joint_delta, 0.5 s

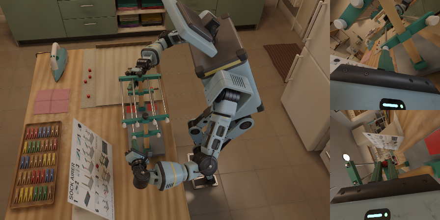R joints 68 42 -62 114 -108 11 84, 513 -15 160, 44 89 -8, -17 -1 -99, 17. L joints 49 44 -3 75 -52 93 -129, 508 341 157, 11 -99 -7, -65 -2 -76, 0. Torso joints 418. Base. Camera 477 1202 1384, -9 -65 -76, -99 11 2

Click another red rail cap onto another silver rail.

R512507486498524490484483 L500498498501499499500500 B500500500
